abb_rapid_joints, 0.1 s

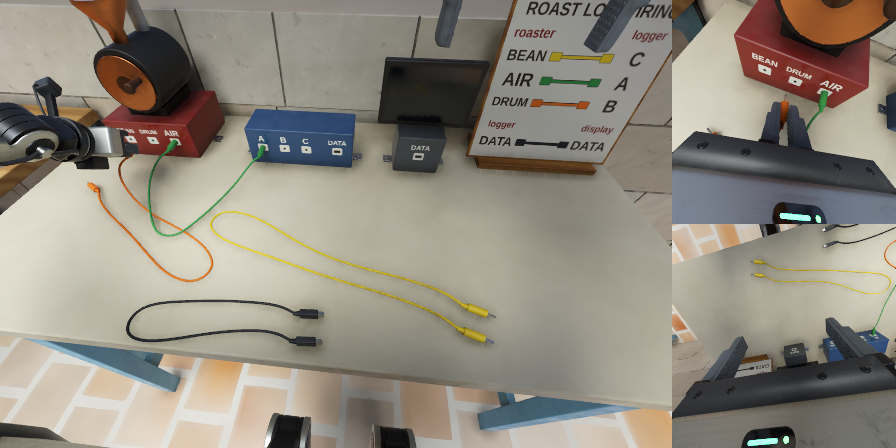R joints 142 29 -110 92 -46 97 -122, 386 -116 348, 0 0 -100, 0 100 0, 110. L joints 83 77 -99 88 -123 30 41, 568 493 71, 75 11 -65, 14 -99 0, 11. Torso joints 397. Base. Head 5 50. Camera 116 7 416, 64 6 -77, 10 -100 0
T_ROB_R: MoveAbsJ [141.9,28.7,-110.2,92.0,-45.6,96.7,-122.2], vmax, fine, tool0;
T_ROB_R: g_MoveTo 110.0;
T_ROB_L: MoveAbsJ [83.2,76.7,-99.5,88.3,-122.5,29.9,41.4], vmax, fine, tool0;
T_ROB_L: g_MoveTo 11.2;
Set_torso [397.2];
Set_base [0.0,0.0,0.0];
Set_head [5.5,50.0];

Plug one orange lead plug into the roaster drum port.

T_ROB_R: MoveAbsJ [142.0,28.5,-110.0,91.4,-45.4,97.2,-122.4], vmax, fine, tool0;
T_ROB_L: MoveAbsJ [86.6,73.2,-105.0,81.0,-104.8,23.5,21.3], vmax, fine, tool0;
T_ROB_L: g_MoveTo 0.2;
Set_torso [393.6];
Set_base [-0.1,0.0,0.0];
